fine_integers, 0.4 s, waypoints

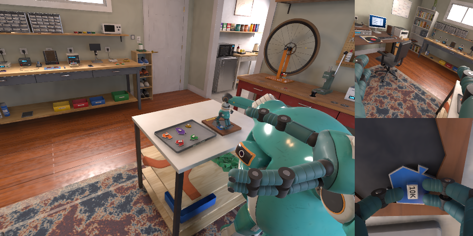R 57 -660 25, 1 -1 -100, -53 85 -2, 24, tips 0 -22 130, 12 19 131, -12 19 131. L 308 290 539, 90 -43 -7, -40 -88 24, 126, tips 0 75 145, 12 -74 147, -12 -74 147. Base. Camera 425 523 693, -3 -89 -45, -100 1 5
5681,-66033,2507,-8712,30152,-236,2406,0,-2213,12982,1152,1907,13126,-1151,1900,13107,30768,29033,53938,20020,-1971,17637,12610,0,7515,14544,1152,-7409,14653,-1152,-7409,14653,0,0,0

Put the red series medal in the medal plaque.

5683,-66038,3304,-8710,30149,-236,2618,0,-2175,12946,1152,2135,13029,-1151,2109,13106,30767,29024,53942,20021,-1973,17639,12610,0,7515,14544,1152,-7409,14652,-1152,-7409,14652,1,0,0
